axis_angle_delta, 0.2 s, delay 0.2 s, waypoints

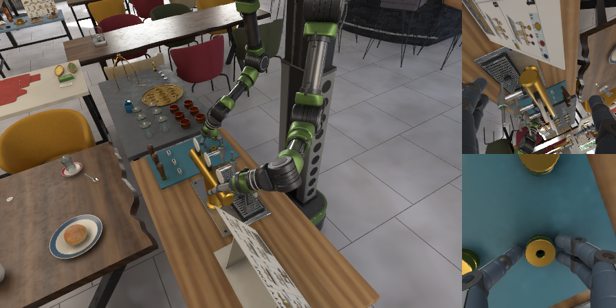R 354 -194 9, -3 1 -100, -84 54 3, 42, tips 0 -30 146, 12 29 147, -12 29 146. L 583 359 293, 7 -54 -84, 83 -44 35, 126, tips 0 75 146, 12 -74 147, -12 -74 147. Base. Camera 893 893 1003, -39 -65 -66, -82 57 -8

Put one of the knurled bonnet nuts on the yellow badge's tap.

right position: 0.0 0.0 0.0; rotation: 0.31 -0.08 0.95 0.9; gripper: 1.6; thumb: 0.0 0.7 -0.1; index: 0.0 -0.7 -0.1; middle: 0.0 -0.5 0.0
left position: 0.0 0.0 0.0; rotation: 0.89 -0.45 0.00 0.5; thumb: 0.0 0.0 -0.1; index: 0.0 0.0 0.0; middle: 0.0 -0.1 0.0
base: 0.1 0.0 0.0
